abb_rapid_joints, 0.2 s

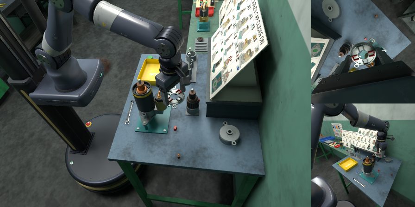R joints 16 47 60 -1 73 21, 598 -153 209, 0 -1 -100, -59 -81 1, 76. Torso joints 529. Base. Camera 705 -663 793, -22 61 -76, 97 17 -14
MoveAbsJ [15.6,46.6,59.8,-0.6,73.5,20.9], vmax, fine, tool0;
g_MoveTo 76.4;
Set_torso [529.3];
Set_base [0.0,0.0,0.0];

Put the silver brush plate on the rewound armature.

MoveAbsJ [15.6,39.5,64.9,-0.5,75.8,23.3], vmax, fine, tool0;
g_MoveTo 70.6;
Set_base [-0.1,0.0,0.0];
